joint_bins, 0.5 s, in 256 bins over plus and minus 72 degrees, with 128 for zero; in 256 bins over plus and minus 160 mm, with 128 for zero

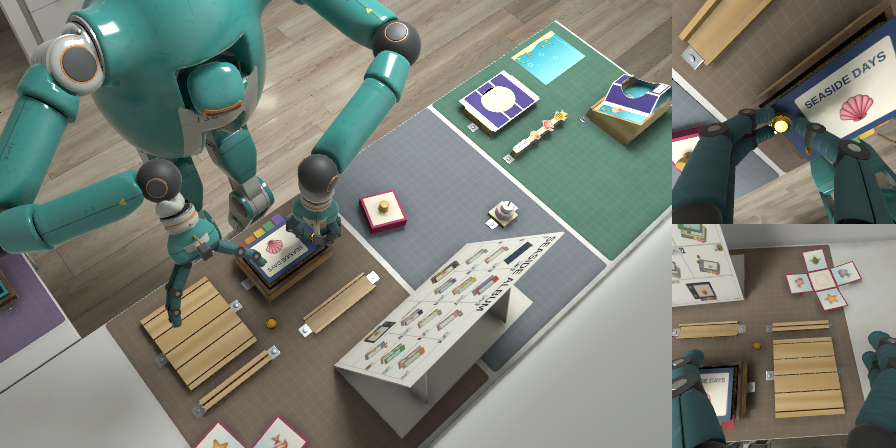R joints 52 68 -32 131 48 -90 153, 489 -253 995, 63 -3 -77, -1 -100 3, 126, tips 0 -93 133, 12 92 135, -12 91 135. L joints 98 31 -87 87 -88 76 -54, 457 -5 878, -1 0 -100, -64 -77 0, 20, tips 0 19 145, 12 -18 146, -12 -18 145. Torso joints 473. Base. Camera 913 -425 2016, -34 36 -87, 65 76 6

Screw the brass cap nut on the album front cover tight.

128 128 128 128 128 128 128 255 128 128 128 128 128 128 128 128 128 129 127 126 126 130 127 234 49 128 129 129 128 127 129 128 128 128 129 128 128 128
